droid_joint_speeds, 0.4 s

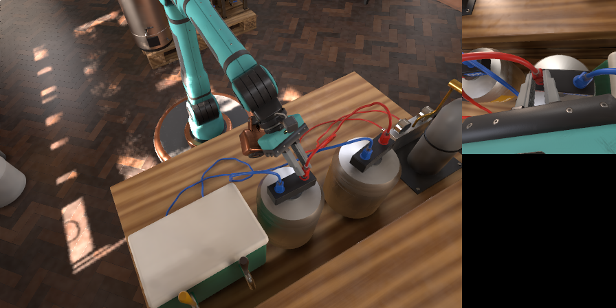R joints 4 -3 101 18 40 155, 775 -6 286, 68 15 -71, 21 -98 0, 16. Camera 1039 -292 893, -53 22 -82, 50 86 -10

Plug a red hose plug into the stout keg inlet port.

[0.00, 0.02, 0.07, 0.03, -0.09, -0.04, 1.00]
